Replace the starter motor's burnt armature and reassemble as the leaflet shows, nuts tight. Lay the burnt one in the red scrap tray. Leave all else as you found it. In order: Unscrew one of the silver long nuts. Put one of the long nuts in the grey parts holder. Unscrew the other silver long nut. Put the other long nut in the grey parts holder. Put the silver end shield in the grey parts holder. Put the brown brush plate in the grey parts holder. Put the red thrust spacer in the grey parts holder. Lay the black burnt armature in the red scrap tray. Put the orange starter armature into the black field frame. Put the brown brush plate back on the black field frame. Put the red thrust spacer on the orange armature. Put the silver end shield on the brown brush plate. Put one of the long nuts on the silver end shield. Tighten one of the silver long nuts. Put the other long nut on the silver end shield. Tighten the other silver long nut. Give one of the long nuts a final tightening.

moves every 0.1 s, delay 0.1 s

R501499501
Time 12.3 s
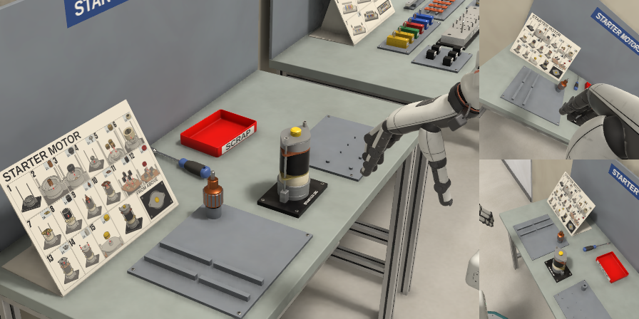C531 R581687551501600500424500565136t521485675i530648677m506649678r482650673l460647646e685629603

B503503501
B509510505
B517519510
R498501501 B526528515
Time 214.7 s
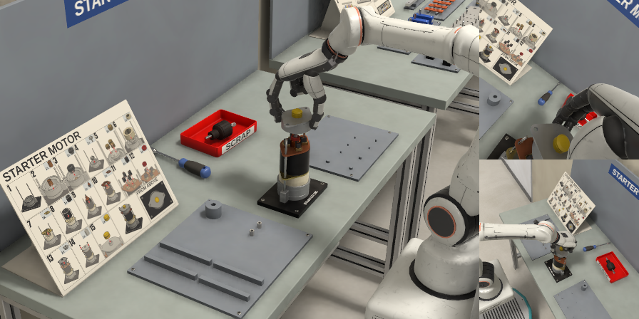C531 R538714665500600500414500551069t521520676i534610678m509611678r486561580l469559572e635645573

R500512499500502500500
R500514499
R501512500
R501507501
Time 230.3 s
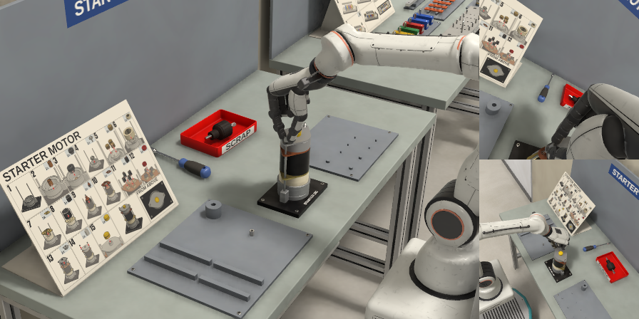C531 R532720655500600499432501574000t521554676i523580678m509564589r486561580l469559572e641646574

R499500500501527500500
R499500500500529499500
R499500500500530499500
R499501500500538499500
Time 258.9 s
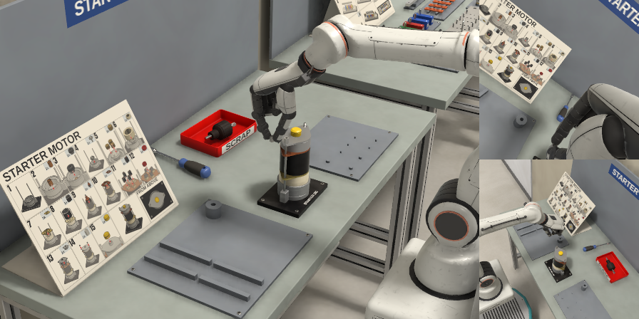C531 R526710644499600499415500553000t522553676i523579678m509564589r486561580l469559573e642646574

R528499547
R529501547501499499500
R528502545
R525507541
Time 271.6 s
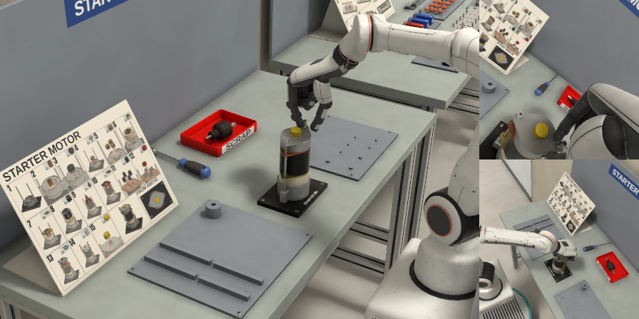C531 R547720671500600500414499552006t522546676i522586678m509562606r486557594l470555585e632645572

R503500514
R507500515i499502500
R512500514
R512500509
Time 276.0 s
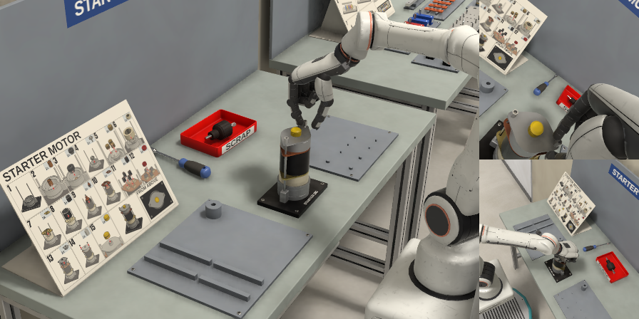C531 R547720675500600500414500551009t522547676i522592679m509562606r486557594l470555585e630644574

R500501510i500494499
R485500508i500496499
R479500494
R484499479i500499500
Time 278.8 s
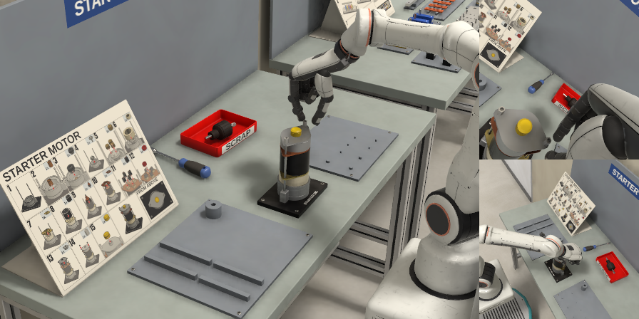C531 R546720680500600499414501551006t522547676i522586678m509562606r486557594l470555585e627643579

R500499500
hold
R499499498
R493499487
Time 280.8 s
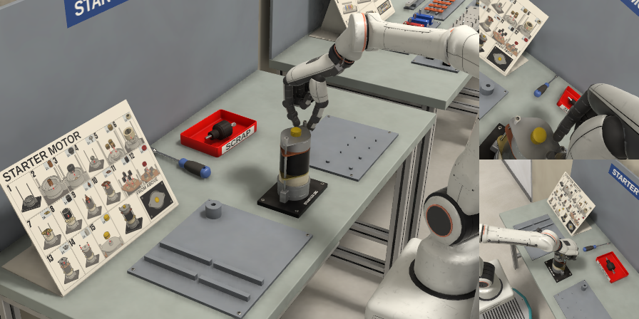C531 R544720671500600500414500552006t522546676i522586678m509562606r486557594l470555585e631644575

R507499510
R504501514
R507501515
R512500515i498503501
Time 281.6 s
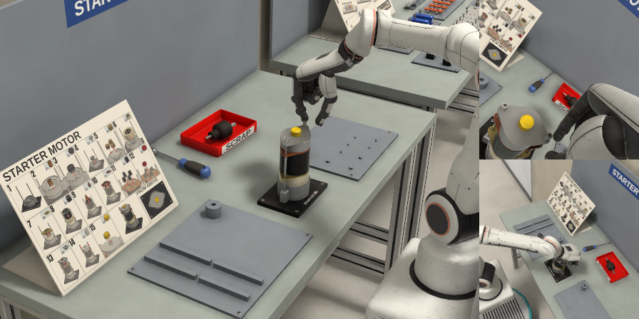C531 R548720679500600500414500552007t522547676i522587678m509562606r486557594l470555585e629644576

R483500479i500499500
R499499477
R514499485
R514499498i500501500
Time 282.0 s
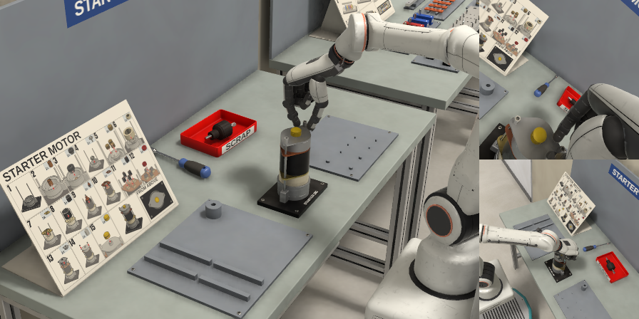C531 R546720671500600500414500552006t522547676i522585678m509562606r486557594l470555585e632645573

R507499509
R504500514
R507500515
R512500515i498504501
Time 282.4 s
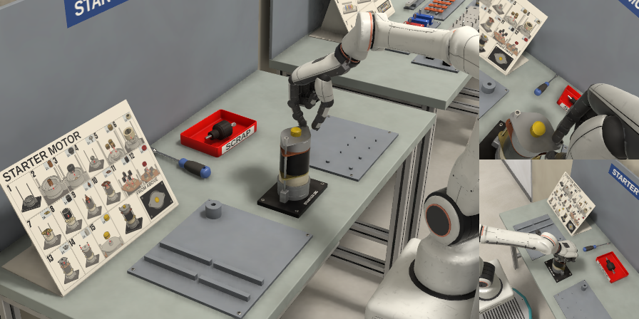C531 R547720673499600498414500551004t522547676i524583677m509562606r486557594l470555585e630644574

R514500516i497505501
R505501521i496505501
R494501523i495503501
R487503503
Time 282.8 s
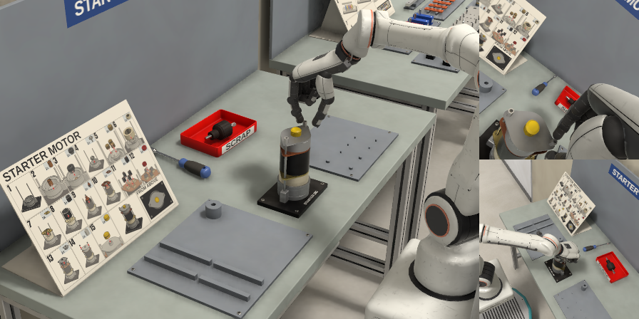C531 R547720679500600499414500551008t522547676i521589679m509562606r486557594l470555585e628644578

R484500479i500498499
R498498475i501497499
R513499484
R514499499
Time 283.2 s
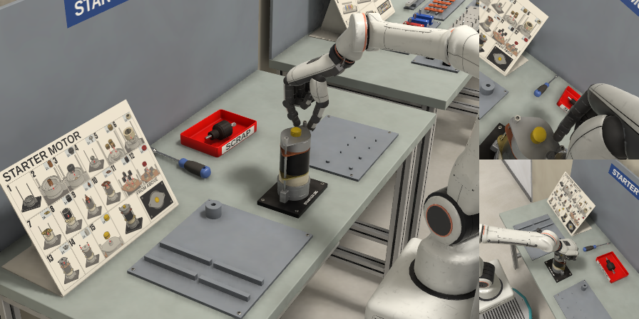C531 R546720671500600500414500552006t522547676i522586678m509562606r486557594l470555585e633645572

R506500511
R503500514
R507500515
R512500515i498504501
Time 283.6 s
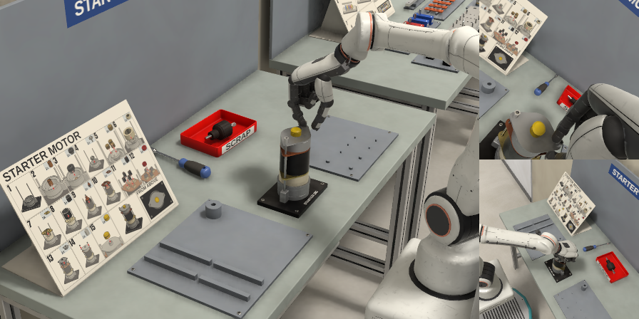C531 R547720673499600498414500551005t522547676i525583677m509562606r486557594l470555585e630644574

R514500516i497505501
R505500520i496504501
R494501522i495501500
R483502499i498496499
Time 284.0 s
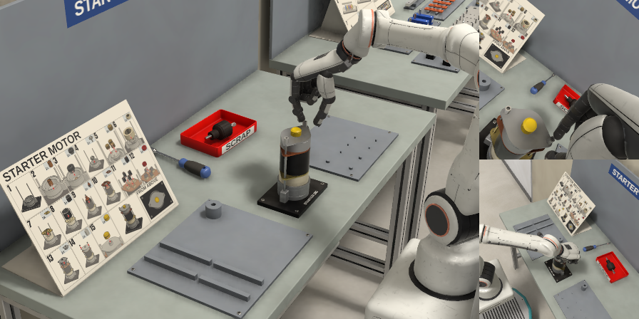C531 R547720679500600499414500551007t522547676i522589679m509562606r486557594l470555585e628644578

R483500479i500498499
R499499476
R514499484
R514499498
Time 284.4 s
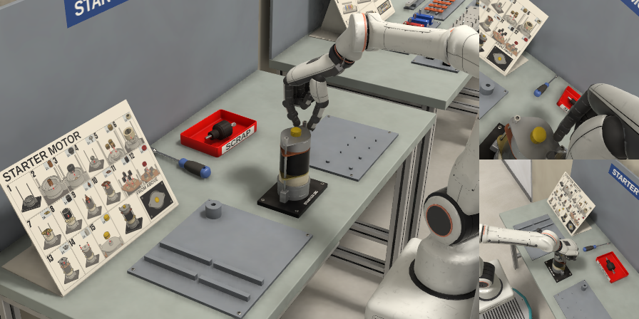C531 R546720671500600500414500552006t522547676i522587678m509562606r486557594l470555585e633645572

R506500510
R504500515
R507500516i499501501
R512500515i498503501
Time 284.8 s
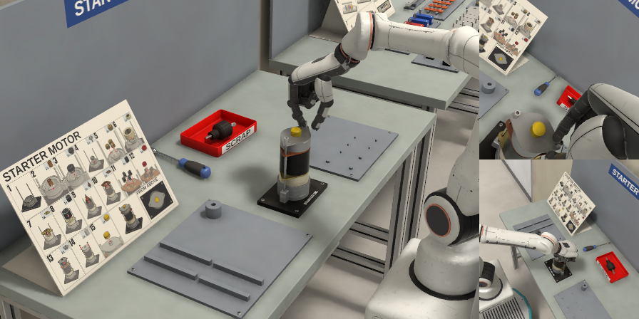C531 R546720673499600499414500551006t522547676i523586678m509562606r486557594l470555585e631644573

R514502512
R500501509i500494499
R486500510i500495499
R487501507i500499500
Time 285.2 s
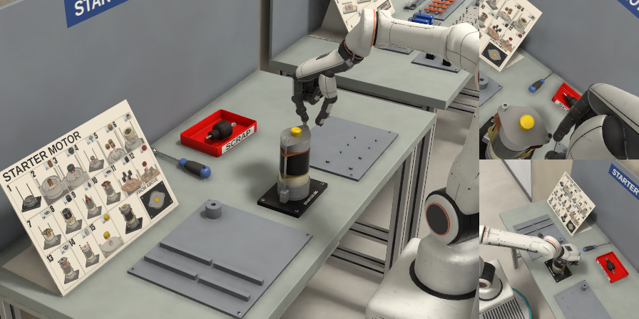C531 R547720679500600500414500551006t522547676i522586678m509562606r486557594l470555585e628644578

R495500503
hold
hold
R493500487
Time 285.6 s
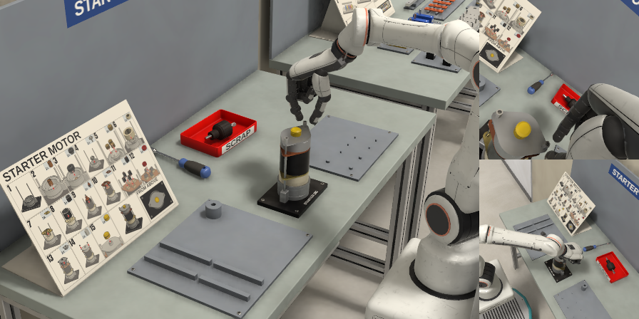C531 R546720680500600500414500552006t522546676i522586678m509562606r486557594l470555585e628643579

R488500475
R499499475
R514499485
R514499499
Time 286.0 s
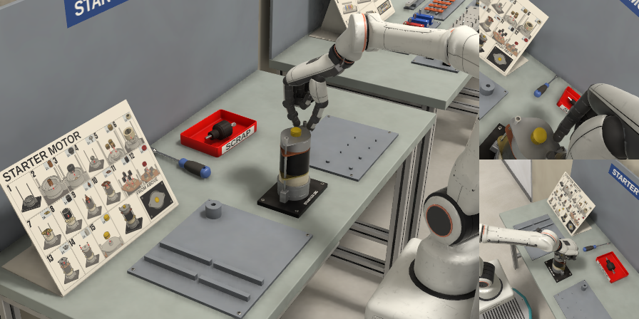C531 R546720671500600501414500552006t522547676i522586678m509562606r486557594l470555585e633645572

R506500510
R503500514
R507500515
R512500515i498504500
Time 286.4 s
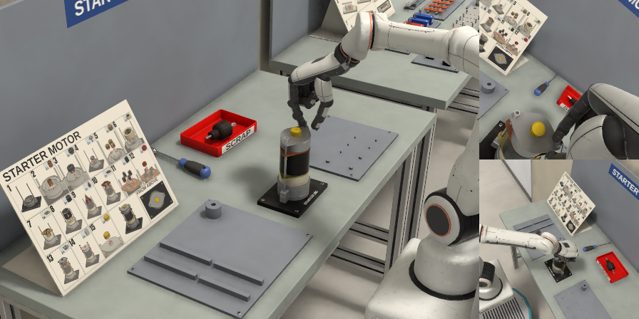C531 R546720673499600499414500551007t522547676i523587679m509562606r486557594l470555585e630644574

R515501514
R501502510
R487501510i500497499
R487500507i500499500
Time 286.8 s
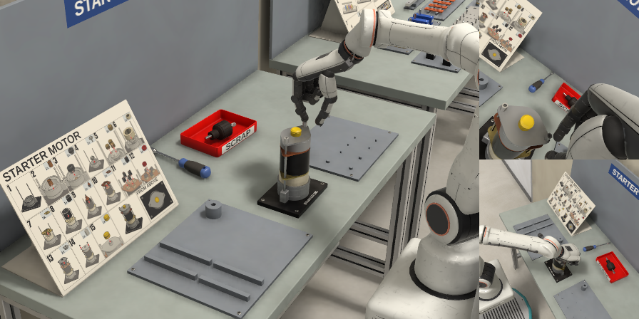C531 R548720679500600500414500551007t522547676i522587678m509562606r486557594l470555585e629644576

hold
R500499500
hold
R500500499
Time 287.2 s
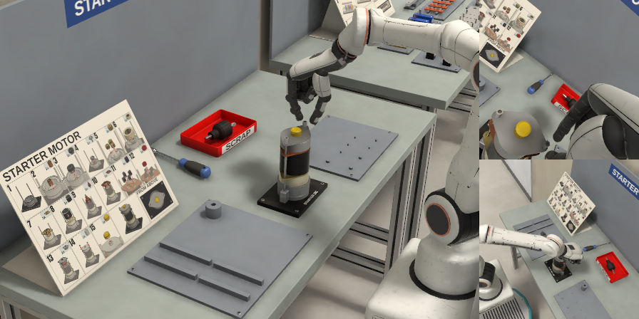C531 R546720680500600500414500552006t522547676i522586678m509562606r486557594l470555585e628643579

R498499493
R496498488t500501500i500498500
R497499490t500504500i501496500
R499501496
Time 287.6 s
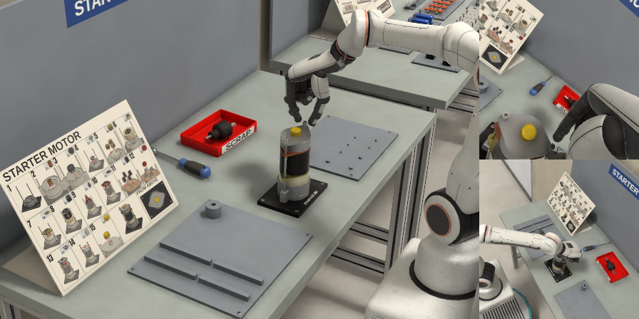C531 R545720676500600500414500552004t522548676i522585678m509562606r486557594l470555585e629644577

Ri500496500
R500500500500501500500t500503500i500496500
R501500500500510500500t500503500i500496500
R501500500500519500500t500503500i501496500
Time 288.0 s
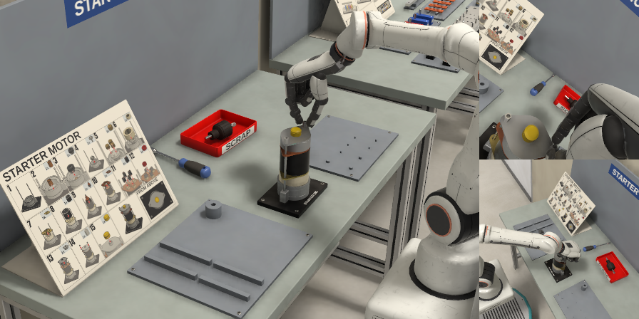C531 R545721676500600500418500557000t522551676i523580678m509562606r486557594l470555585e630644576

R501499500500523500500i501497499
R500500500500523500500t501509497i502490496m500500497r500501497l500501497
R500500500501523500500t502516494i503483493m500499495r500500496l501500496
R500499499501524499500t503518493i503482493r500500496l501501496
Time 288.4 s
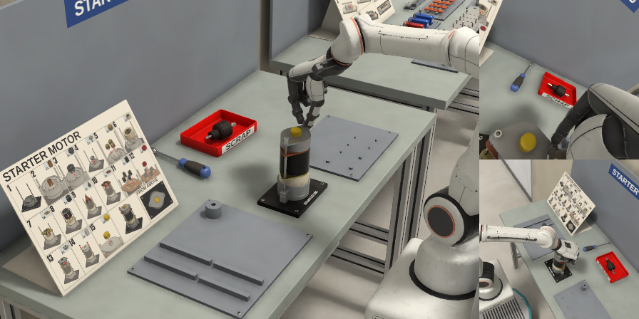C531 R545721676500600499443500582000t521552676i524579678m509562603r486557592l470556582e634645574

R500499499501525499500t503518494m500500495r500500496l501501496
R500499500501526499500i502482493m500500495r500500496l501501496
R501499500500527500500t504515495i502483494m500500497l500500498
R501499501501520500500t502507498i501492498m500499500r499500500l501500500
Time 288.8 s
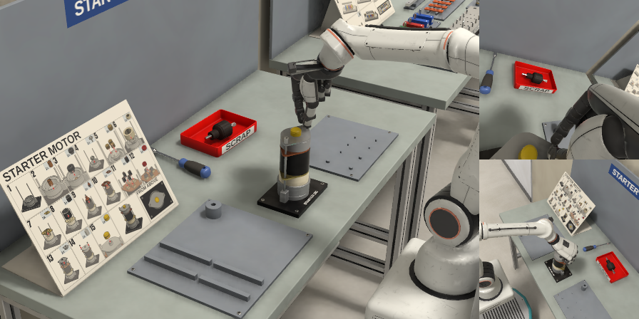C531 R545721676499600499480500598000t520554675i524579678m509562597r486557587l470557578e635644578

R501499501501508499500t501500500i501500500m500500503r500500503l500500502
Rt500499500i500501500
Rt500499500i499502500
Rt500499499i499502499
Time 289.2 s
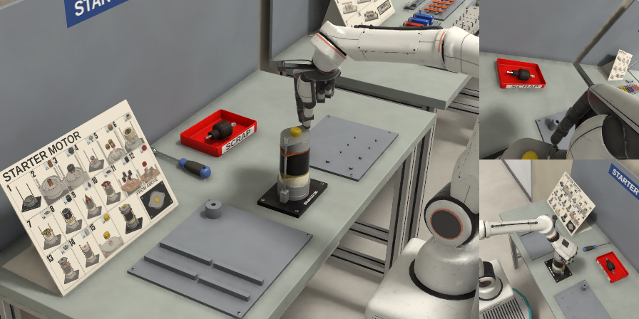C531 R545720676500600500487500599000t520551676i525580678m509561600r486557590l470557580e634644579

Rt501498499i500503499
hold
hold
Rt501499501i499502501m500500502r500500502l500499502
Ri498502501m500500503r500500503l500500502
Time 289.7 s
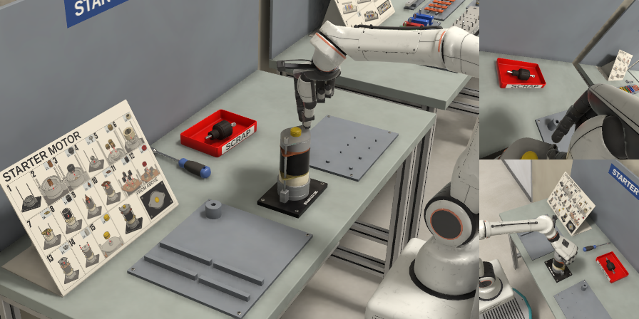C531 R545720676500600500487500599003t520549675i524584677m509562601r486557590l470556580e634644579

Rt500499501i498502501m500500503l500500502
Rm500500503r499500502l500500503
Rt500499501
R500498500500494500500m500500502
R500496500500486500500
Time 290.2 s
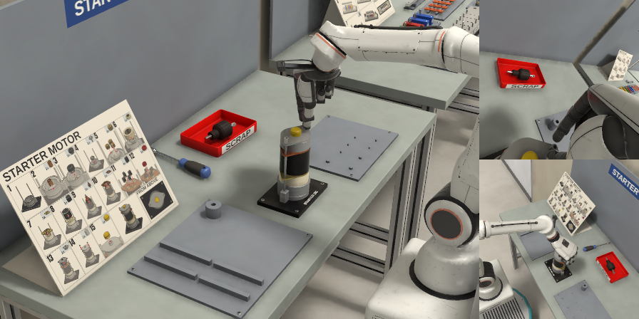C531 R545720676500600500487500599005t521548676i522586678m509561604r486557593l469556584e634644579

R501495499500482500500
R501494500500481500500
R500489500500483500500
R500483500500486501500
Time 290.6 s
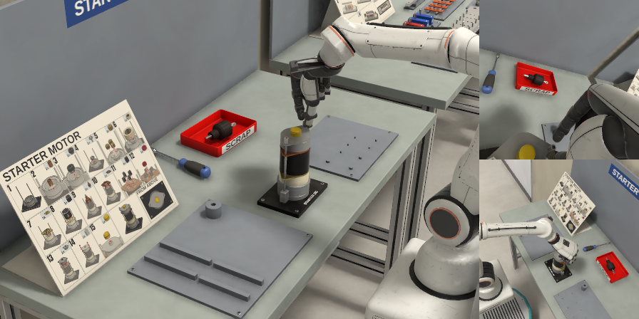C531 R545718676501600500459500591005t521547677i522586678m509561605r486557593l469556584e635645575

R496486493500487501500
R490493484499485501500
R488498480499483500500
R488499482500482500500
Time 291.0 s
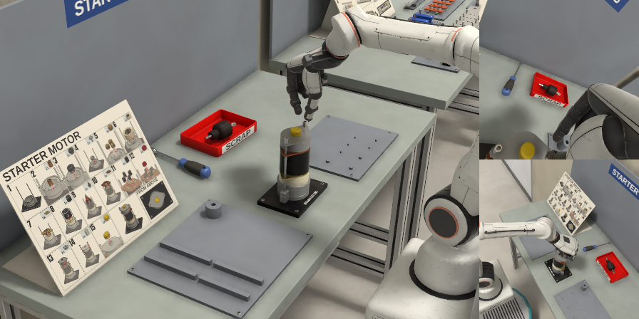C531 R542714672500600500440500580005t521547677i522586678m509561605r486557593l469556584e637645573

R489500483500483501500
R489500482499483501500
R488502480499484501500
R486506479499486501500
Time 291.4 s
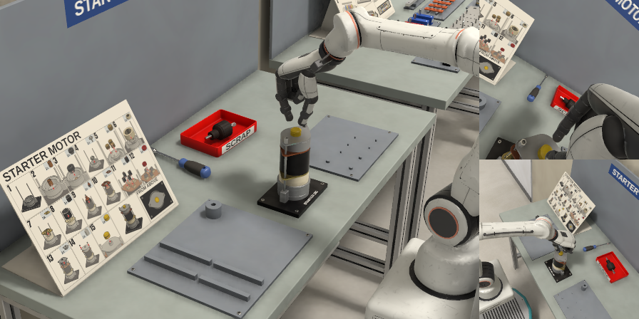C531 R537713664501600501421500561005t521547677i522586678m509561605r486557593l469556584e637645573

R490513484498490500500
R496519493
R500516499
hold
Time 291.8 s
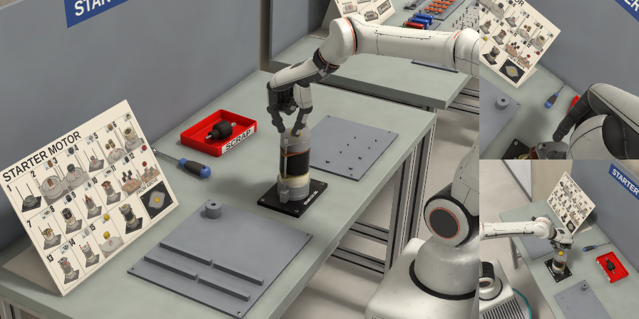C531 R533720658501600500414501551005t521547677i522586678m509561605r486557593l469556584e637645574

R501500500500500501500
hold
hold
R495500491
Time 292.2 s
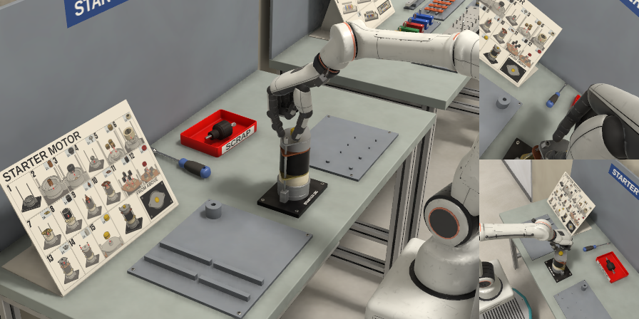C531 R533720658500600500414500551005t521547677i522586678m509561605r486557593l469556584e637645574

R487500478
R495499475
R511499482
R515499495
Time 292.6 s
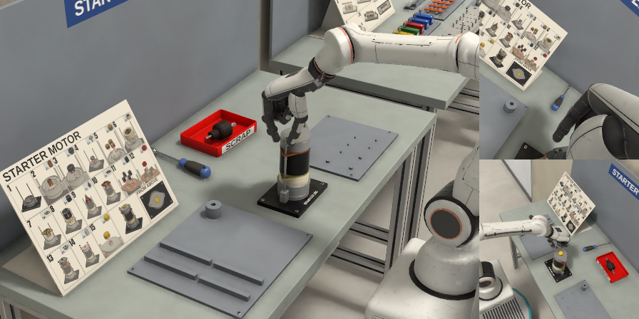C531 R531720650500600500414500551005t521547677i522586678m509561605r486557593l469556584e643647572

R508500508
R503500514
R505500515i499502500
R511501514i498503500
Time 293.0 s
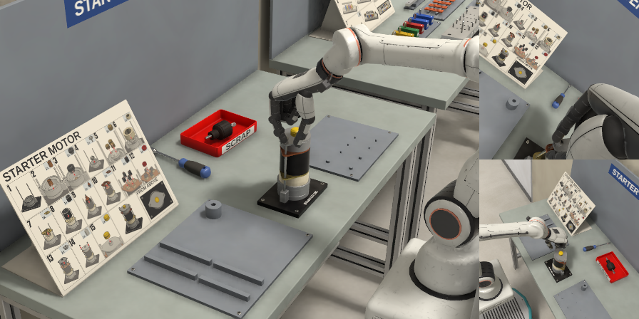C531 R534720652499600499414500551005t521547677i524585678m509562605r486557593l469556584e641647571

R515502513
R505502510i499494498
R489500510i500494499
R485500508i500498500
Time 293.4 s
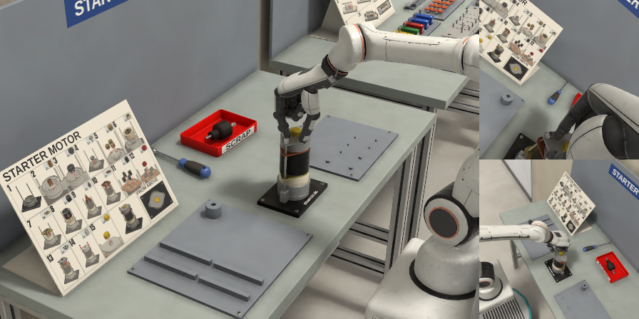C531 R536720657500600500414500551006t521547677i522587678m509562605r486557593l469556584e638646572

R493500504
hold
hold
R498499493
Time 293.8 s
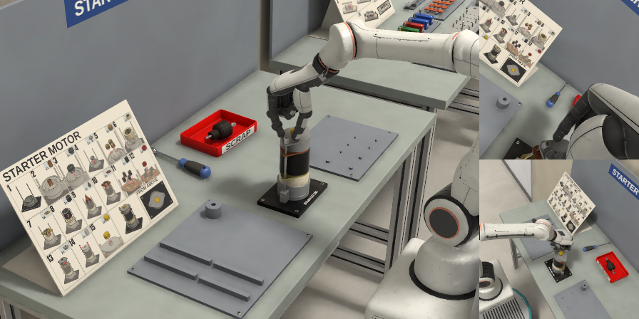C531 R533720658500600500414500551005t521547677i522586678m509562605r486557593l469556584e637645574

R495499487500502500500t500504500i500497500
R497500490500510500500t501506500i501495500
R500501497500519500500t501506500i501495500
R500500500500521500500t500506500i500495500
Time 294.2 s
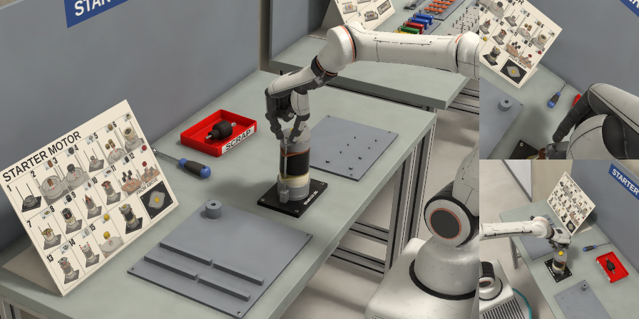C531 R532720655500600500420501560000t521551677i523582678m509562605r486557593l469556584e641646574

R499500500501514500500t500501500i500499500
R500500500501506500500t501508497i501492497m500500498r500501499l501500499
R500500501500503500500t502516494i502486494m500499495r500500496l501501496
R500500501500506500500t502521492i503481492
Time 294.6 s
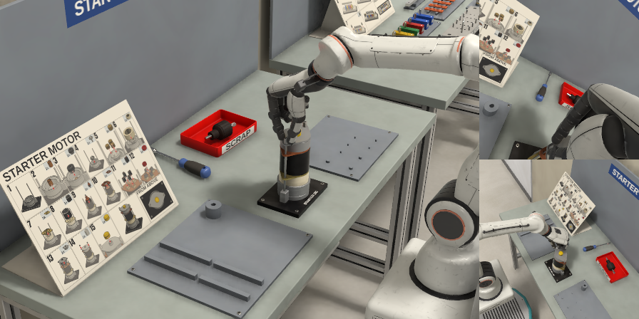C531 R532720655500600500432500573000t521553677i523581678m509562605r486557593l469556584e642646575

R500499500500515499500i503482493m500500495r500500496l501501496
R500499499500523500500i503483494m500500495r500500496l501501497
R500499500500528500500t503520493r500501496l501501497
R500499500500531499500t505520493m500500496r500501496l500501497
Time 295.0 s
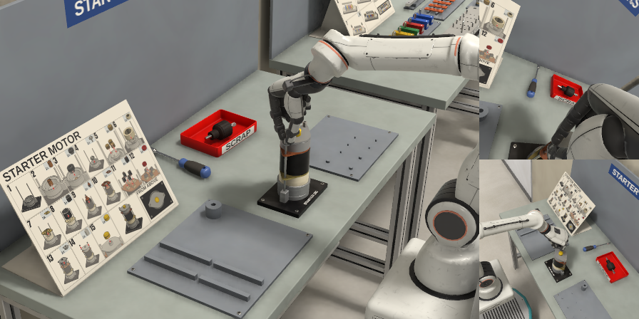C531 R532721655499600499454500589000t519555676i523580678m509561598r486557587l470558579e641645579

R500499501500533499500t505519493i503482493m500500496r500501496l500501497
R500499500501533499500t505518494
R500499500501525499500t502509497i501492497m500500499r500500499
R500499500500512499500t499500500i500501500m500500503r500500502l500499502
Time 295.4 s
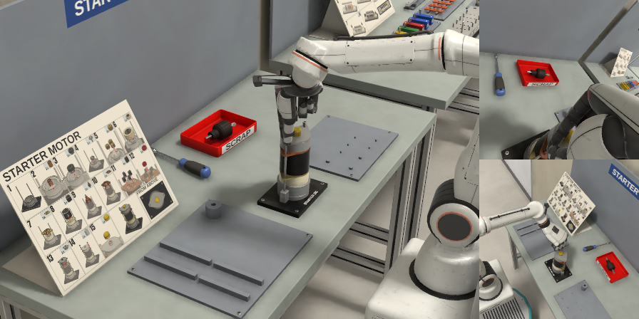C531 R532721655499600501501499600000t520554676i523579678m509561594r486558583l469559575e632643585

Rt500499500m500500503
Rt500499500i500502500
Rt501498500i500502500
Rt500497500i499503500
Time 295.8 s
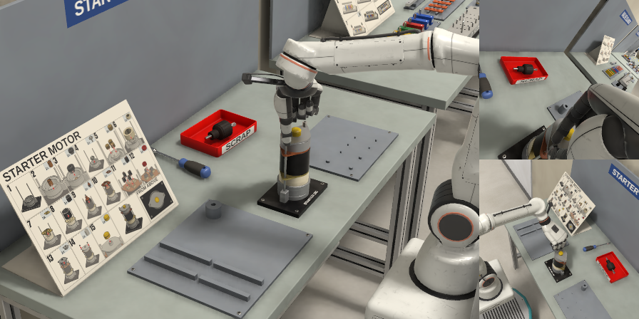C531 R532720655500600500507500600000t519552676i523582678m509562597r486557585l469558577e631643586

Rt501495500i499504500m500500503r500500503l501500502
Rt501496500i499503500m500499505l501498504
Rt502497500m500499505l501498504
Rm500500503r500500503l501498504
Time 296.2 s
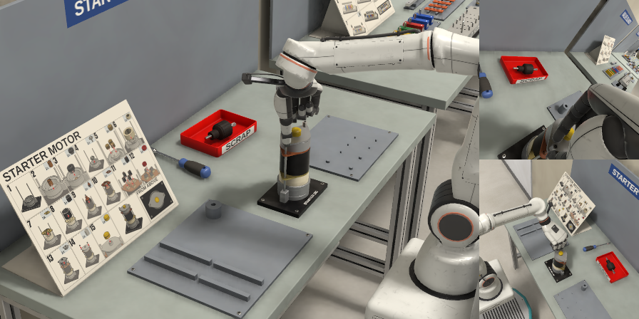C531 R532720655500600500507500600005t520547676i522586678m509561601r486557588l470556581e631643586

Rm499501503r500500503l500500503
Rr500500503l500500503
Rm500501503r500500503
hold
Rm500500501
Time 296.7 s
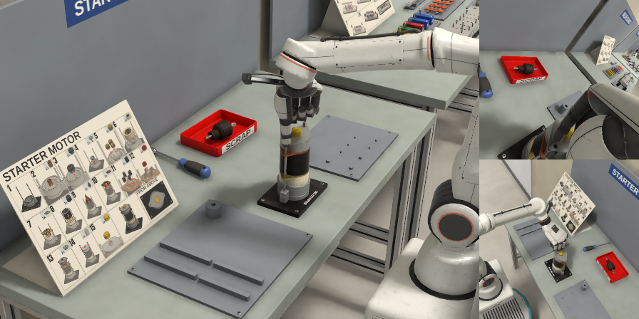C531 R532720655500600500507500600006t521547676i522586678m509562605r486557593l470556584e631643586

hold
hold
R501500501
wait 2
R501500500500498500500
R501500500500487500500t500504500i500496500
